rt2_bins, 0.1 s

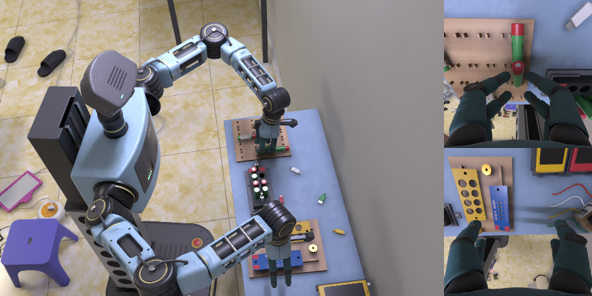R 503 -247 154, 0 0 -100, 19 -98 0, 112, tips 19 -66 131, 19 66 131, -19 66 131, -19 -66 131. L 435 209 53, -19 -4 -98, 19 -98 0, 23, tips 19 19 132, 19 -20 131, -19 -18 131, -19 18 131. Base. Camera 531 -814 1411, -14 59 -80, 99 11 -9

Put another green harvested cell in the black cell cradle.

0 128 128 128 128 128 128 0 128 128 128 128 128 128 128 128 128 128 128 128 128 128 128 125 140 129 204 128 128 128 128 128 128 128 128 128 128 128 128 128 128 128
